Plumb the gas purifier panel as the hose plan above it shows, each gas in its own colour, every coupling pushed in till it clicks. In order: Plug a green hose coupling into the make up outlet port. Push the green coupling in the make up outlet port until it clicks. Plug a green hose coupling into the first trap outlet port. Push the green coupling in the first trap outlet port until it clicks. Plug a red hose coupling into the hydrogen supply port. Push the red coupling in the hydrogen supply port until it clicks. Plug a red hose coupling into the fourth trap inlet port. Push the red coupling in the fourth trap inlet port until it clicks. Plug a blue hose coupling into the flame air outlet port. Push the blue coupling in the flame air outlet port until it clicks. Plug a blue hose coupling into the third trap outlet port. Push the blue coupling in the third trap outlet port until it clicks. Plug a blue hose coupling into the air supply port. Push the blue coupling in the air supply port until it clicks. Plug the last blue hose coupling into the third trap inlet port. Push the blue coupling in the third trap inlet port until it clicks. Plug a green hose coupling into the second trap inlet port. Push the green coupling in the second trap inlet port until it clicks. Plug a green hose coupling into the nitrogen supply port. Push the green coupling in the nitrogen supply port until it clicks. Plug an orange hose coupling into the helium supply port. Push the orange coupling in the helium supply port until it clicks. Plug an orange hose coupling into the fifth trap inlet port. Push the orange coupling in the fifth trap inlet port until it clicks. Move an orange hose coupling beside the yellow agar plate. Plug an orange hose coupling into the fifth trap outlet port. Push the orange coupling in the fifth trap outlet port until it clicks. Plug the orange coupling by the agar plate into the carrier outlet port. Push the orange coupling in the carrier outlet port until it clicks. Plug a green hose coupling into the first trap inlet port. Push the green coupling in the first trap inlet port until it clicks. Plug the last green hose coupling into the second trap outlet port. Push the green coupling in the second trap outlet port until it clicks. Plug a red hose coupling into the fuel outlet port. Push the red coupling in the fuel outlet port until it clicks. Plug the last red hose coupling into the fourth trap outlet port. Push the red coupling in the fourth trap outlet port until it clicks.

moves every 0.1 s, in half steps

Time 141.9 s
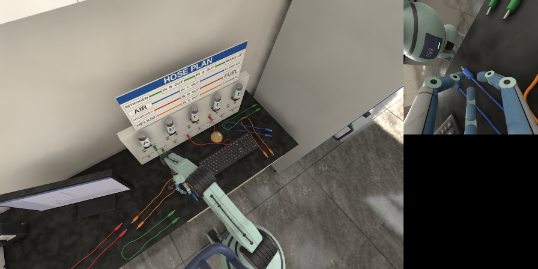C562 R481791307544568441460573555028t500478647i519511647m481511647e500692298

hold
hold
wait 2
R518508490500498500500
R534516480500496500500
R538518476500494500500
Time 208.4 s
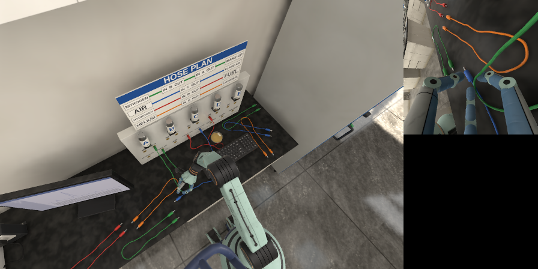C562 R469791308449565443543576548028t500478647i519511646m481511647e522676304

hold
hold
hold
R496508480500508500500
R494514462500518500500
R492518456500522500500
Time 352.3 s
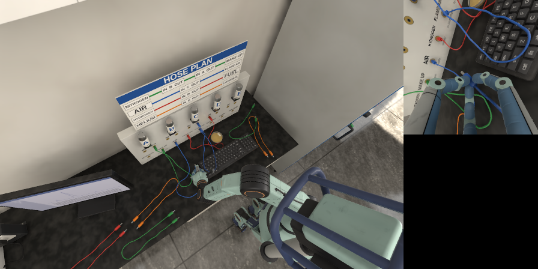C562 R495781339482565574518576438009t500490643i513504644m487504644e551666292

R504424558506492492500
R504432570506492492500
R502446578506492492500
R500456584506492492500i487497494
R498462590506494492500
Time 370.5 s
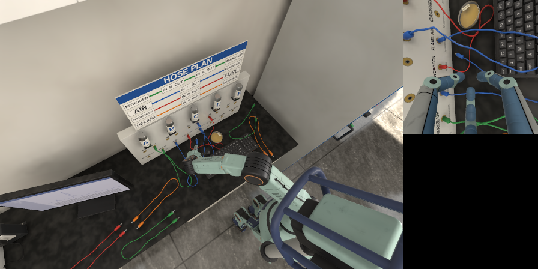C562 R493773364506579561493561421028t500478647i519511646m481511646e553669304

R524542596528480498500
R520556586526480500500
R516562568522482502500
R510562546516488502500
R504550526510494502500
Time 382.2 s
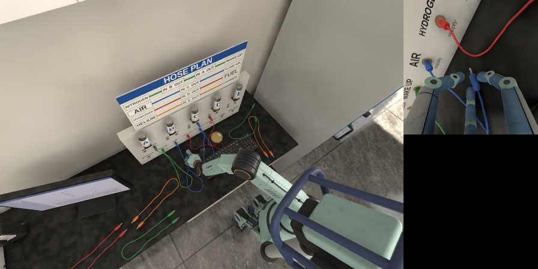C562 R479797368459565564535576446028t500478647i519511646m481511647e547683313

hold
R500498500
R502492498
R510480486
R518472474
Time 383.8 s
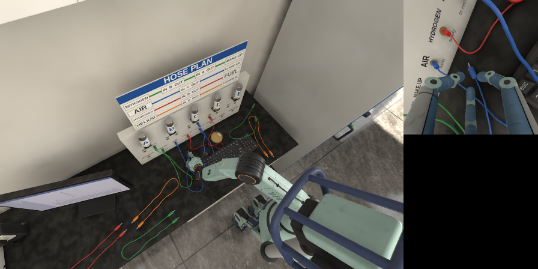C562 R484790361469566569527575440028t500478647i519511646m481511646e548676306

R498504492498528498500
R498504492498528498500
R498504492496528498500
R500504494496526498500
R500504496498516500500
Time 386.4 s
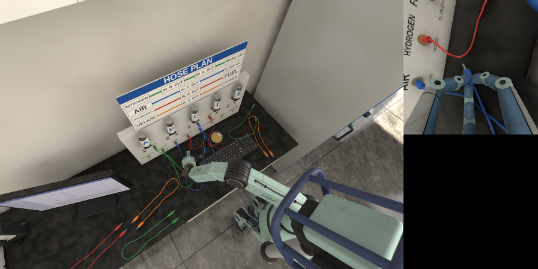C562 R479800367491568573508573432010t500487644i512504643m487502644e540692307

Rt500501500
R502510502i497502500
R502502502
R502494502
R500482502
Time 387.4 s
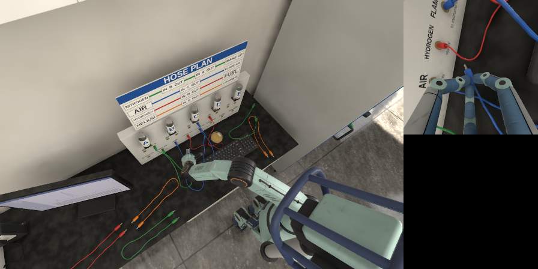C562 R479791367491568572508573432008t500490643i513506645m488504645e542685306

Rt500504498i489496495m510496495
Rt500503499i492497496m508497496
Rt500503499
Rt500497504i503502504m497502504
hold
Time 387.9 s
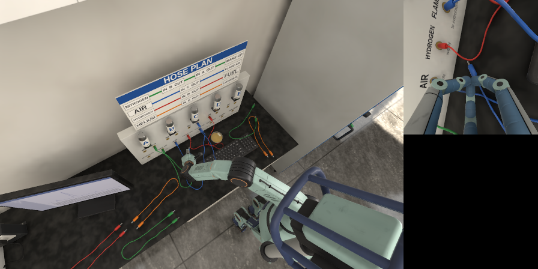C562 R479790367491568572508573432002t500491645i508504644m492504644e543685306

Rt500499503m499501503
Rt500503501i498499501m502499501
Rt500504501i497498501m504499501
Rt500505500i496498500m504498500
Ri496498500m505498500
R500500498t500504498i495497498m505497498
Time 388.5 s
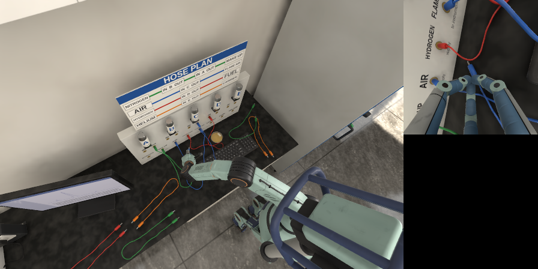C562 R479790367491568572508573432000t500493647i507505647m493504648e542685306

Rt500505498i494496497m506496497
Rt500506497m506496496
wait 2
R510502484t500505498i495497497m505497497
R520504466t500499499i500500498m500500498
R522504460t500490499i508504499m492504499
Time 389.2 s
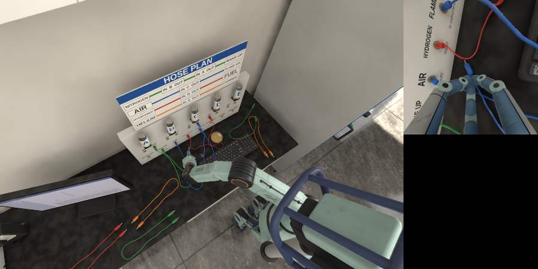C562 R480791364491568572508573432000t500493647i507504647m493504647e543683304

R520506464t500485499i512506499m488506499
R512504478i511506500m489506500
R506502492
hold
hold
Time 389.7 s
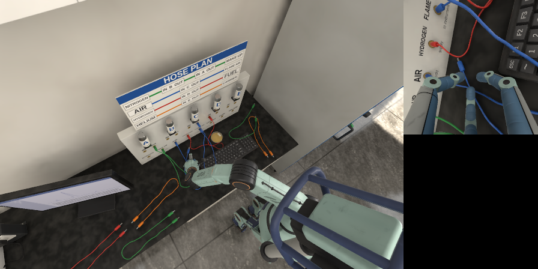C562 R484792358491568572508573432027t500478646i519511646m481511646e543681302

hold
R494500510500512500500
R486500518502524500500
R482500522500528500500
R484500520500526500500
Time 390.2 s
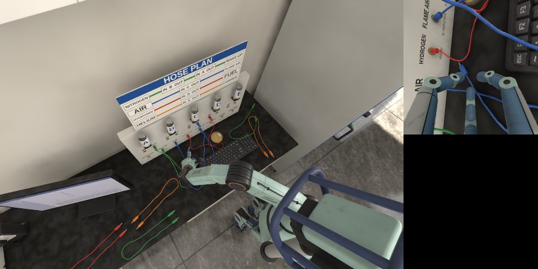C562 R482792361502568573498573432027t500478646i519511646m481511646e540687302

R488500520500526500500
R488500520500524500500
R490500512502514500500
R496500504502506500500
hold
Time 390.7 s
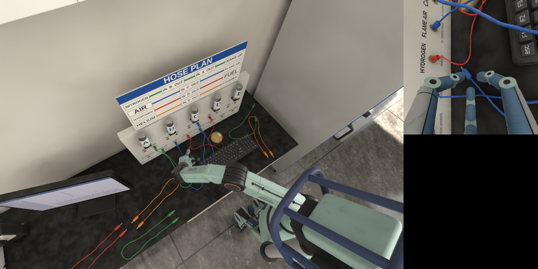C562 R480791365514568572487573433027t500478646i519511646m481511646e537695303

hold
hold
R496508520
R492516540
R490518546500498500500
R490518542
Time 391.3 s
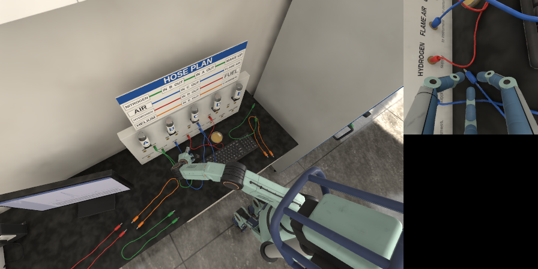C562 R479794371514568572487573433027t500478646i519511646m481511646e537700306

R494520526
R498522508
R500518500
R502516500t500503500i497499500m503500500
R502512500t500503499i496498499m505500499
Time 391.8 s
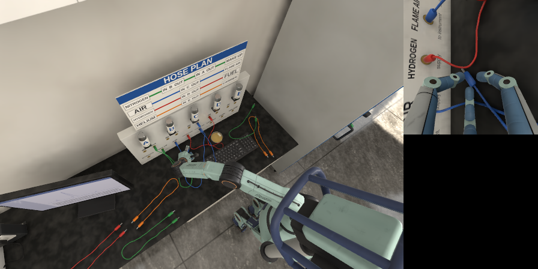C562 R478799375513568572487573433026t500479646i518509646m481508646e536705308

R500510500t500506498i492497497m509498497
R500510500t500509496i488496495m513496494
Rt500509496i489496495m512497494
R502508502t500506498m509499497
R502508502t500499501i501501501m501503502
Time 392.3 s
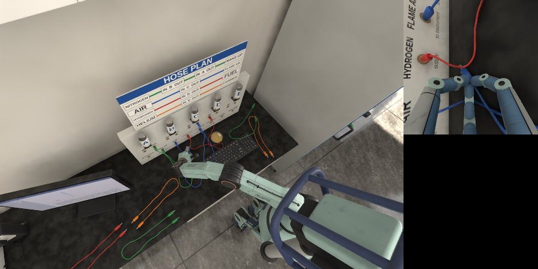C562 R477800375513568572487573433005t500488643i508504642m490502641e536706308

R502508500i502502502m500504503
R502510502i501501502m500504502
R502510502t500501500
R502508502
R502502502
R502492502
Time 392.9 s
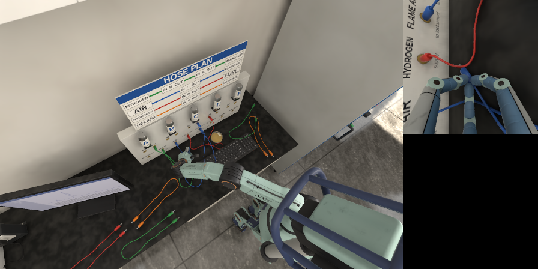C562 R477800375513568572487573433006t500487644i509504643m490502643e536706308

R502480502m502502500
R502468502t500501500i499500500m502501500
R500460500t500502500i498499499m503499499
R500462500t500499503i501501503m499501503
R500478500t500499503i501501503
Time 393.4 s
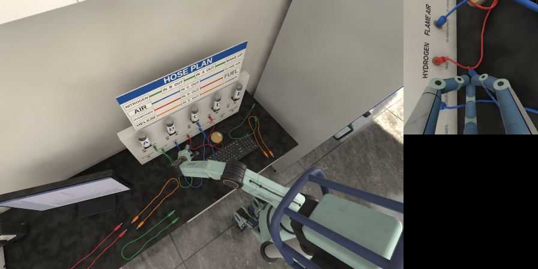C562 R478792375513568572488573433004t500488644i508505644m492504644e537700308

R500494500t500501502i501500503m499501503
Rt500504500i497498501m502499501
R500500500t500505500i496498500m504498500
Rt500505500i495498500m504498500
Rt500505500i496498500m504498500
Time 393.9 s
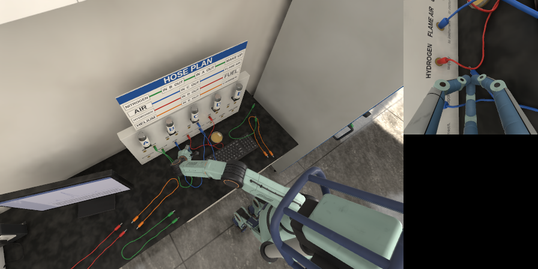C562 R478791375514568572488573433001t500491647i507504647m492504647e537699308

R500498500t500502499i497498499m503498499
R500496500t500504498i494496497m506496497
R500496500t500505497i493496496
Rt500505498
Rm506497497
hold
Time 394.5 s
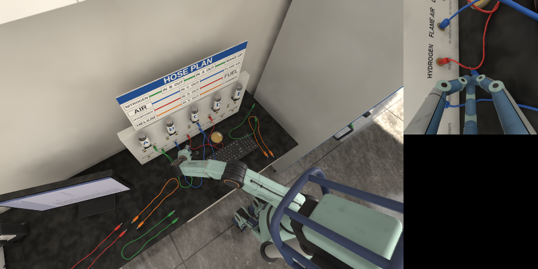C562 R478790375513568572488573433000t500493647i506504647m493504647e537699308

R500500498498496500500t500504498i495497497m505497497
R504500490498484500500t500497499i501501498m499501498
R510500482498474500500t500487499i511506499m489506499
R512500476496470500500t500482500i516509500m485509500
R512500476496470500500m486508501
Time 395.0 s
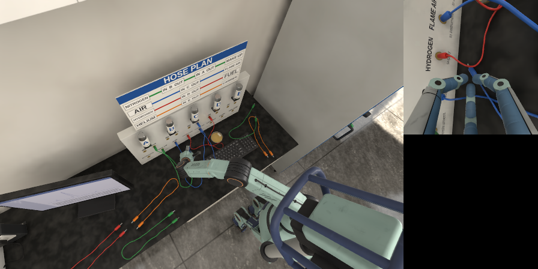C562 R479790372501569572499572431017t500482646i514508646m486508646e541690307

R510500478496472500500i509505500
R510500480496476500500
R506500488498486500500
R502502496498494500500
hold
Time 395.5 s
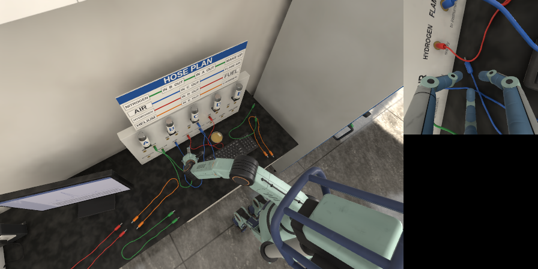C562 R481791367489571570512571430035t500474647i522513646m478513647e544683307

hold
hold
R496506522500504500500
R492512544500508500500
R490516552500508500500
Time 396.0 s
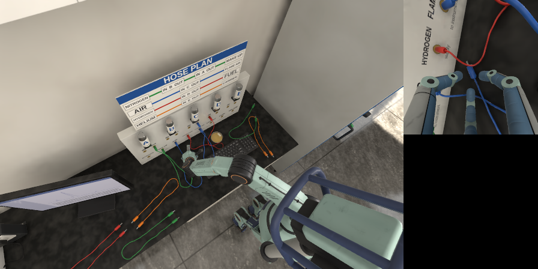C562 R480792372491571570510570430036t500474647i522513646m478513647e544686309

R490516550502508500500
R494520530
R498522510
hold
R502504500
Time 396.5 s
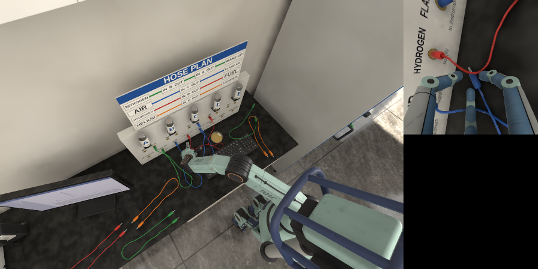C562 R478797379493571571507571430036t500474647i522513646m478513647e542693312

hold
hold
hold
R500504500
R500510500
R498510500
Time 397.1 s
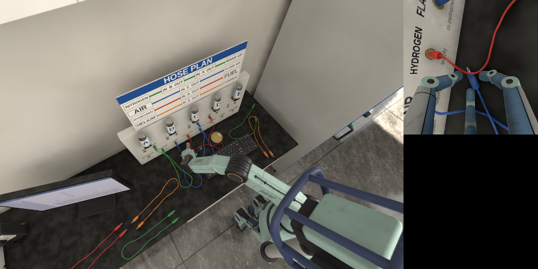C562 R479798379493570571507571430035t500474647i522512646m478512646e542694312

R498508500
R500498500
Ri500502501m499503501
hold
Rm499501500
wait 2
R500504500498500500500t500506500i495497500m504498500
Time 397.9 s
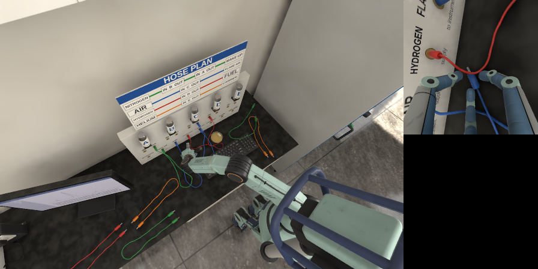C562 R479798379493570571507571430036t500474647i523513647m478513647e542694312

R500506500
R500506500t500506500m504498500
R500506500t500506500i495498500m504498500
Rt500506500i495498500m504499500
R500504500t500506499m504499500
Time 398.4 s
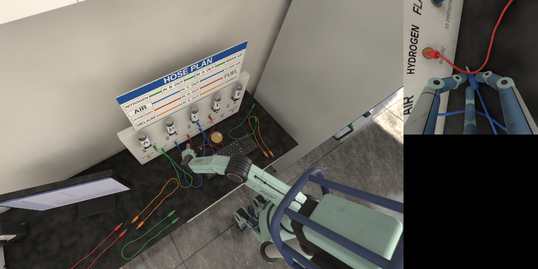C562 R479799379493571570507570429021t500482647i517508646m483508646e541694313

R500506502t500506499i495499500m504499500
R500510502t500505500i500501500m500502501
Rt500504500i500502500
Rt500502499i496500499m504501499
Rt500505497i491497497m508498497
R500506500
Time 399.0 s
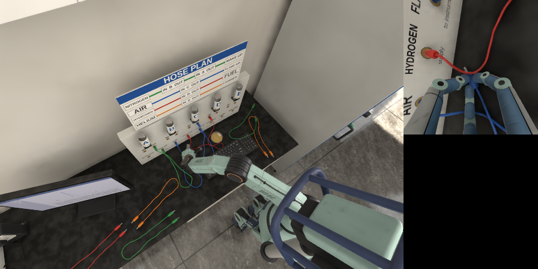C562 R479799379493571570507571429011t500488646i513505646m486505646e541695313

R500498500t500506497i491497496m508498497
R500488500i490497496m509498497
R500474502t500507497i489496495m510497496
R500464500t500505497i488496494m511496495
R500462500t500504498i491496495m508496496
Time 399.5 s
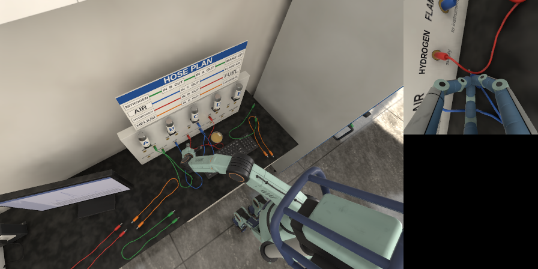C562 R479793379493571570507570429000t500494644i507504644m492504644e543691312

R500462500t500505498i491495495m508496496
R500476500t500499503i500500503m499501503
hold
Rt500501502i499499502m500500502
R500500500t500503501i495498500m503498501
R500498500t500503500m504498500
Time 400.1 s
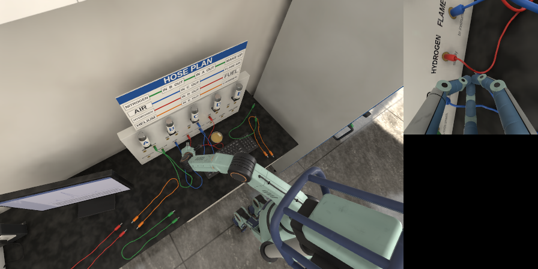C562 R479789379493571570507570429002t500493647i508504648m491505647e544688312

Rm505497500
R500498500t500506497i493495496m506496497
hold
Rt500505497i493496496m505497496
Ri493496496
Rt500506498m506497497
Rt500506498
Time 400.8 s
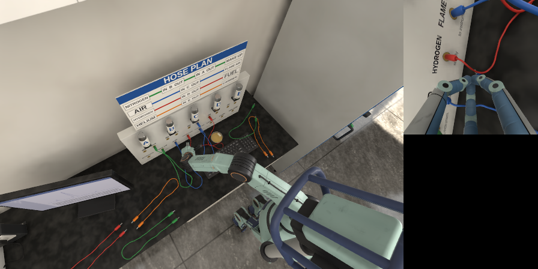C562 R479789379493571570507570429000t500494647i507504648m493504647e544687311

R504500492t500502498i496498497m503498498
R508498480t500493499i504502499m496502499
R510494472t500485499i511506499m489506499
R512494470t500485500i512507500m488507500
R512496470i510506500m491505500
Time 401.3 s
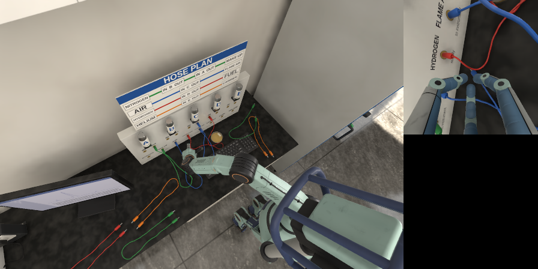C562 R481788374493571570507570429018t500482647i514509647m485509646e545684309

R510498472i505503500
R508498482
R504500492
R500500498
hold
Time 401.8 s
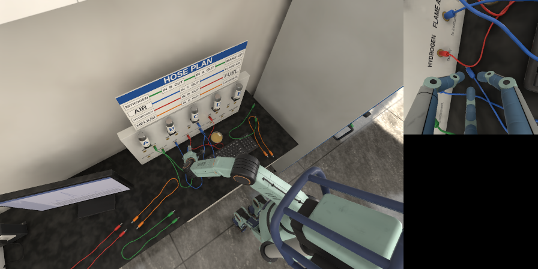C562 R482787369493571570507570429028t500478647i519511647m481511646e545681307

hold
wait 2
R490516516506510500500
R480530534510522500500
R476538540510524500500
R478536536510522500500
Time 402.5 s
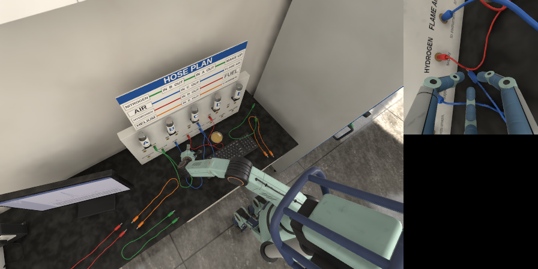C562 R479793375502567574499574433028t500478647i519511647m481511646e540693309

R488530522508514500500
R496524506
R500518500
R500514500t500501500i499499500m501500500
R500512500t500504498i495497498m504498498
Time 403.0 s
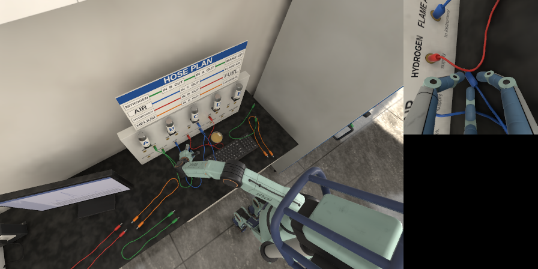C562 R478798378507565576494576435027t500478647i519510646m481510646e537703309

Rt500508497i491496496m508496497
R500510502t500510496i487495494m512495495
R500508502t500508497i489496495m511496496
R500506500t500506498i491497496
R500506500i491498497m509499497
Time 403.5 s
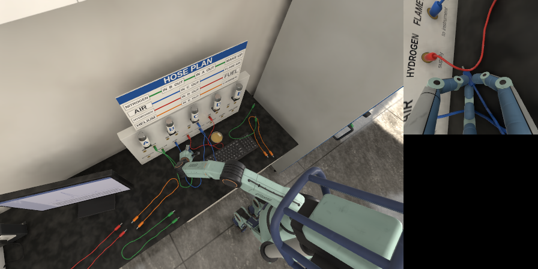C562 R478800378507565576494576435010t500488643i512504643m487503643e537704309

R500508500t500504499
Ri490498496m510499496
R502508502t500505498m510499496
Ri490498496
hold
R500508502498500500500
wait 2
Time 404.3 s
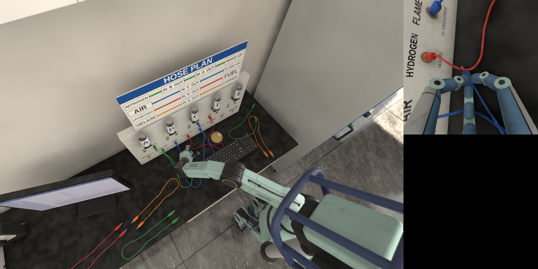C562 R478800378507565576494576435009t500488644i512503643m487503644e537704309

R502504502i491499497m509499497
R502500502t500500501i497502500m503502500
R500498502t500494502i503505502m498505502
R500498502t500492502i505506502m496506502
R500500506t500492502i505507502m496507502
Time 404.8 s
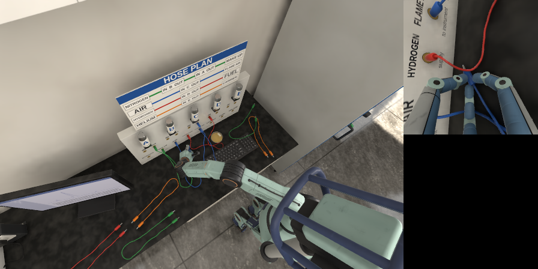C562 R478799378507565576494576435015t500483646i514505645m486505645e537704309

R502502508t500502501i503505502m498505502
R502506506t500504501
R500510504t500505500
Rt500505500m498503501
R502512504t500505500
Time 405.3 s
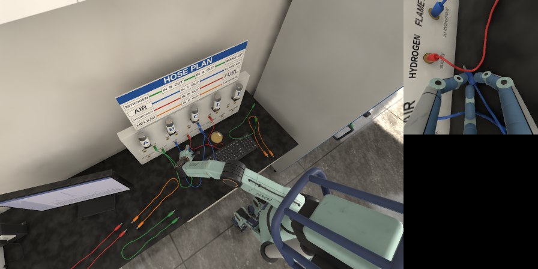C562 R478799379507565576494576435015t500486647i515506645m486506645e537704310

R502514504t500505500
R502514504t500501500i501504502m498503502
R502514504t500505497i496501499m504500499
Rt500506497i494500499m506499499
hold
